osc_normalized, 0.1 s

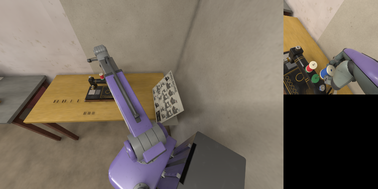R 646 -278 1138, 0 0 -100, 84 -55 0, 22, tips 15 28 122, 24 65 123, 6 66 123, -8 29 64, -17 31 57. Base. Head -55 52. Camera -1 109 1669, 35 -50 -79, -82 -58 0

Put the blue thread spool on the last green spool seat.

[-0.001, -0.005, -0.036, -0.011, -0.008, 0.000, 0.85, 0.000, 0.000, 0.000, 0.000, 0.000, 0.000, 0.000, 0.000, 0.000, 0.000, 0.000, 0.000, 0.000, 0.000, 0.000, 0.000, 0.000, 0.000, 0.000, 0.000]
